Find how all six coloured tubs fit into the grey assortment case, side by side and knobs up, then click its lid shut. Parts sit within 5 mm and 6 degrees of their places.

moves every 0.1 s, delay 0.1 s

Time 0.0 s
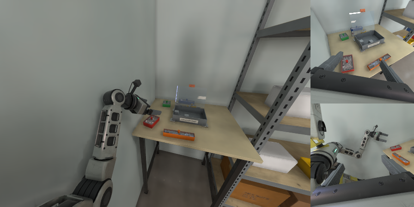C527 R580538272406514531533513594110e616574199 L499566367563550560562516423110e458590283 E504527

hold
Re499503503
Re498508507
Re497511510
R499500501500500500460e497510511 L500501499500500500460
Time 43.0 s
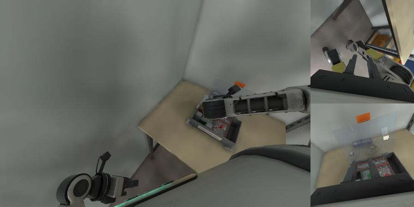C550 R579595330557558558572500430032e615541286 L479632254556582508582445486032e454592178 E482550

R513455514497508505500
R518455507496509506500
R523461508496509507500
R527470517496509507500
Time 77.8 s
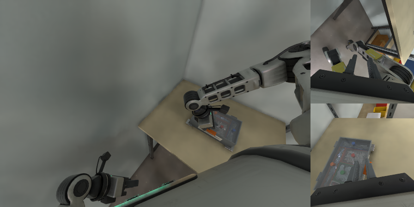C550 R575611304568571483475500403034e597532307 L479633254556582508582445486032e454592178 E482550

R495459507
R495462507
R496470507
R497479506e499488500
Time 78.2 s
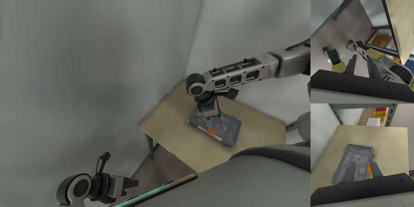C550 R573594307568571483475500403040e600525305 L479633254556582508582445486032e454592178 E482550

R498489503e498492501
R499496501
hold
hold
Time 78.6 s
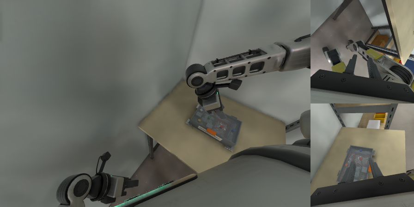C550 R572588308568571482475500403040e600522305 L479633254556582508582445486032e454592178 E482550

R500500500
hold
hold
hold
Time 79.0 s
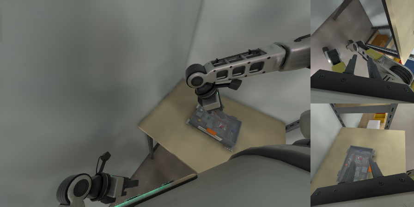C550 R572588308568571482475500403040e600522305 L479633254556582508582445486032e454592178 E482550

hold
hold
hold
hold
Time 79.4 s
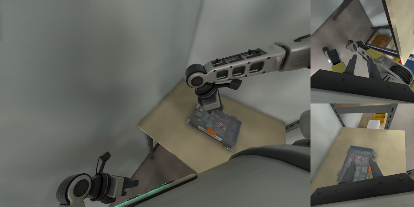C550 R572588308568571482475500403040e600522305 L479633254556582508582445486032e454592178 E482550

done
